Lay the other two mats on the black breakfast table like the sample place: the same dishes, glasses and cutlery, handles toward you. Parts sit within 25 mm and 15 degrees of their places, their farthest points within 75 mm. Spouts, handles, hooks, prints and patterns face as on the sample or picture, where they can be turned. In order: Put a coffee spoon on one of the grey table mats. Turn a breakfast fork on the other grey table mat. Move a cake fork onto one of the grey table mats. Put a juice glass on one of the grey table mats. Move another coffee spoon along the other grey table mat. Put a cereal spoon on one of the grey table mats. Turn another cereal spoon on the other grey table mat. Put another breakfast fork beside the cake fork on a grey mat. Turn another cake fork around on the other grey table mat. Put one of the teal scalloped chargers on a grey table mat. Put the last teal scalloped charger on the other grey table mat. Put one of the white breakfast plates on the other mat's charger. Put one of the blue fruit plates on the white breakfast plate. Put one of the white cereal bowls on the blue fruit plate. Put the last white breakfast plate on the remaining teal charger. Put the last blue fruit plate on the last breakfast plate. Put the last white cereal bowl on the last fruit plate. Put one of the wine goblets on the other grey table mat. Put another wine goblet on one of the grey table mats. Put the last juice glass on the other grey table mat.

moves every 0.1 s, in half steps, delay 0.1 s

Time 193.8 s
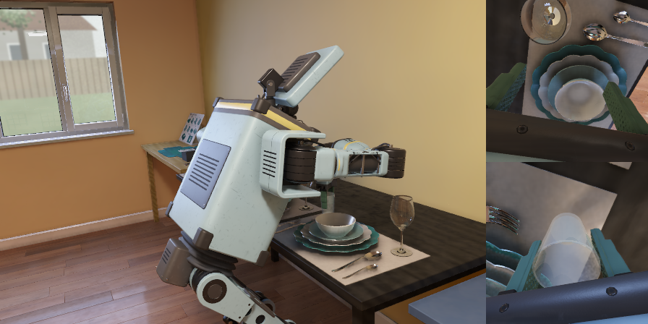C511 R579627615501600500557500582056e613569545 L548585657500600500410500456093e489542706

R500514500500500500523
R500508500
hold
hold
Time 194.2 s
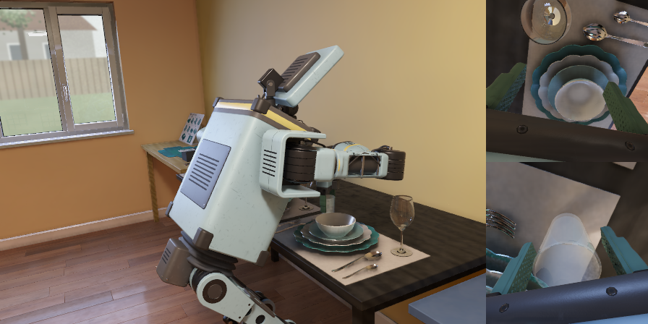C511 R579629615500600500557500582079e613570545 L548585657500600500410500456093e489542706

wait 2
R500478500
R502452499
R503422493
R509406482500500500531 L500500500500500500517
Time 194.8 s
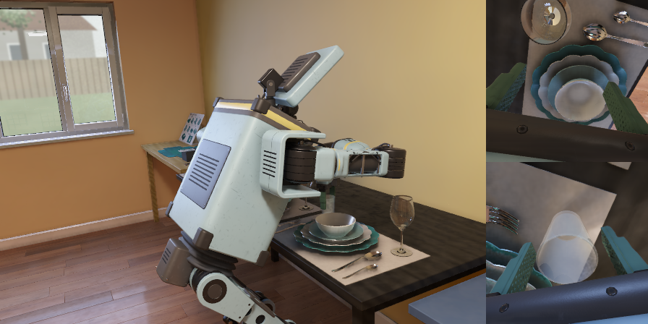C511 R579624615500600500557500582079e614568545 L548585657500600500410500456093e489542706

R526424443
R545454403
R554476385e532484378
R554486382e521488373
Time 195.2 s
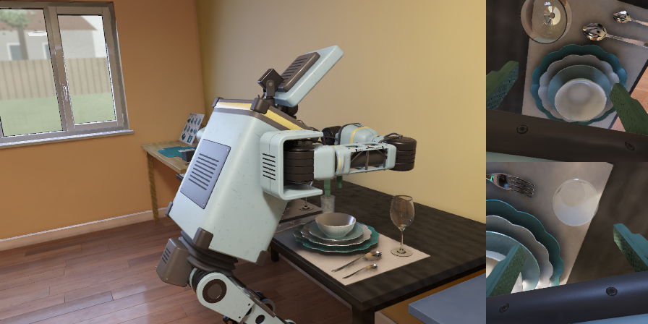C511 R585608603501600500557499582110e619560533 L548585657500600500410500456110e489542706

R553488383e511494368
R552490389e500498371
R544492406e492498394
R531494430e488496423
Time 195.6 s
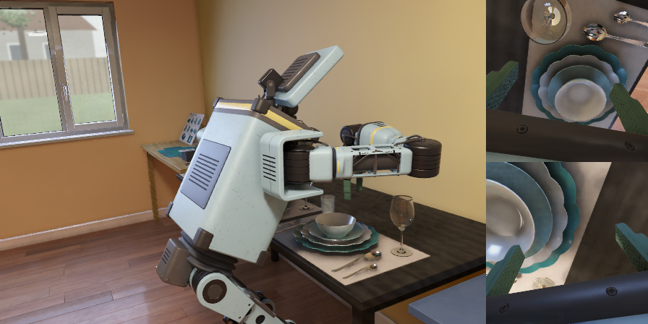C511 R597605578500600501557499582110e622558504 L548585657500600500410500457110e489542706

R517496464
R505500489
hold
hold
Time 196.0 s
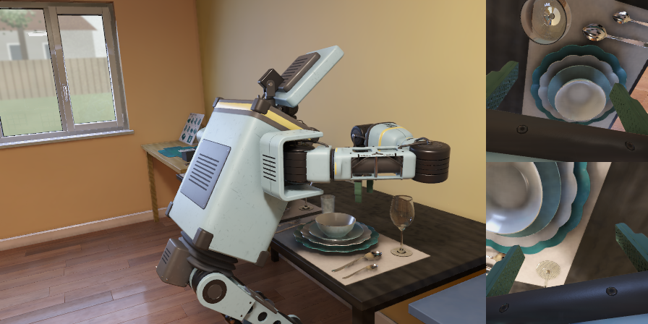C511 R601604568500600500557500582110e620557493 L548585657500600500410500456110e489542706

hold
B494500500
B483500500
B471500500
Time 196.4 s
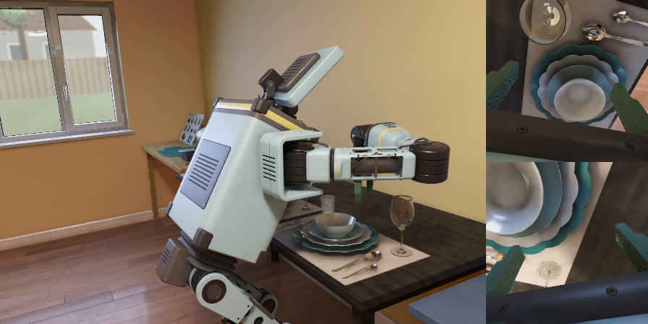C511 R600605568500600500557500582110e619557493 L547585657499600500410499456110e488542706

B460500500
B451500500
B444500500
B439500500
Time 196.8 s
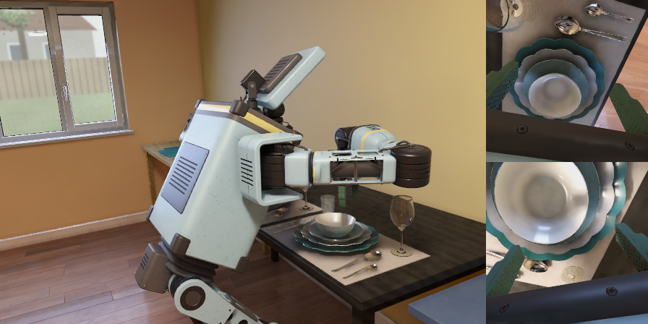C511 R583604560500600500557500582110e605557486 L530585648500600500410499457110e474542698

B437500500
B436500500
B438500500
B443500500
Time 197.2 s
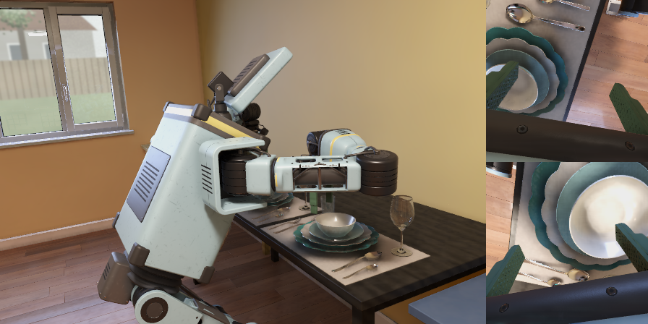C511 R557604547500600500557500582110e580557474 L504585636500600500410500456110e449542686

B449500500
B457500500
B467500500
B478500500
